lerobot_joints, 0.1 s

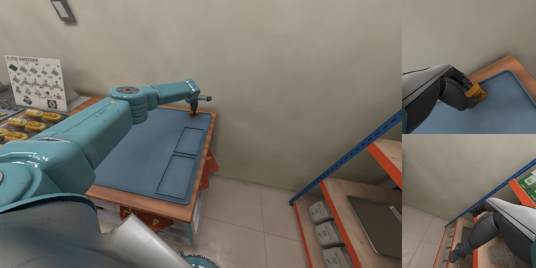R joints 77 57 -31 122 67 -107 45, 482 -299 271, 0 0 -100, 100 0 0, 96, tips 15 -12 123, 21 106 124, 4 106 125. L joints 90 35 -94 45 58 -55 61, 706 425 29, 0 0 -100, -79 -61 0, 18, tips 16 -30 124, 21 -63 125, 4 -62 126. Torso joints 253. Base. Head 32 44. Camera 160 43 491, 61 38 -69, 52 -85 0
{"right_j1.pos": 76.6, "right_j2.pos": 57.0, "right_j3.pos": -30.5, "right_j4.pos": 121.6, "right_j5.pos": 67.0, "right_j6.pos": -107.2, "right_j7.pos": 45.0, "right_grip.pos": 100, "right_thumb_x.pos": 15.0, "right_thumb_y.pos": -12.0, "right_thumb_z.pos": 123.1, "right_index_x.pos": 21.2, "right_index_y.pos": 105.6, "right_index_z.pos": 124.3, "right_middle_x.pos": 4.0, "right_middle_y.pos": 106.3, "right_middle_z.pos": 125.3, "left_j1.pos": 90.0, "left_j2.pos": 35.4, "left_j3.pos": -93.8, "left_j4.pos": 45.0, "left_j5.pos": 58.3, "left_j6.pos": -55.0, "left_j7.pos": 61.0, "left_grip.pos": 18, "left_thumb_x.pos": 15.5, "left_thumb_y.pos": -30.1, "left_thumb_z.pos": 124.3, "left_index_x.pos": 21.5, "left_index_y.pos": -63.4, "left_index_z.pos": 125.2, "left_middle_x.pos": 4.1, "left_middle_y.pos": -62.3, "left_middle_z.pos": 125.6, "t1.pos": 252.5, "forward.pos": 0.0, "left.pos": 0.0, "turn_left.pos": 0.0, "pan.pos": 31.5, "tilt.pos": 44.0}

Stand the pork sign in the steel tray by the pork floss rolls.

{"right_j1.pos": 76.7, "right_j2.pos": 57.0, "right_j3.pos": -30.5, "right_j4.pos": 121.7, "right_j5.pos": 67.0, "right_j6.pos": -107.2, "right_j7.pos": 45.0, "right_grip.pos": 100, "right_thumb_x.pos": 15.0, "right_thumb_y.pos": -12.0, "right_thumb_z.pos": 123.1, "right_index_x.pos": 21.2, "right_index_y.pos": 105.6, "right_index_z.pos": 124.3, "right_middle_x.pos": 4.0, "right_middle_y.pos": 106.3, "right_middle_z.pos": 125.3, "left_j1.pos": 91.5, "left_j2.pos": 36.9, "left_j3.pos": -93.4, "left_j4.pos": 47.9, "left_j5.pos": 58.1, "left_j6.pos": -57.1, "left_j7.pos": 61.2, "left_grip.pos": 3, "left_thumb_x.pos": 15.4, "left_thumb_y.pos": -35.7, "left_thumb_z.pos": 123.0, "left_index_x.pos": 21.3, "left_index_y.pos": -61.0, "left_index_z.pos": 124.5, "left_middle_x.pos": 4.2, "left_middle_y.pos": -59.3, "left_middle_z.pos": 124.5, "t1.pos": 252.5, "forward.pos": -0.2, "left.pos": 0.2, "turn_left.pos": 0.0, "pan.pos": 31.4, "tilt.pos": 44.0}
